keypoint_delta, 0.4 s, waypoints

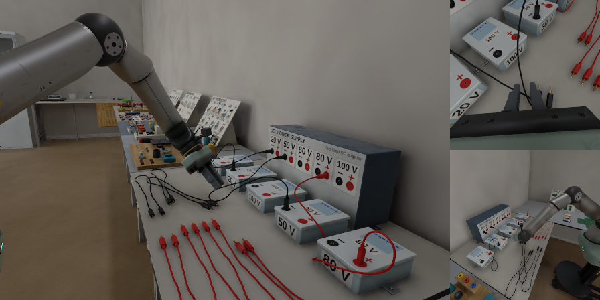R -12 314 786, 64 72 -27, -41 2 -91, 18. Base. Camera 375, 1 25 97, 100 -3 0

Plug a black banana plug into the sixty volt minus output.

R464514505492500472482498477 B500500500
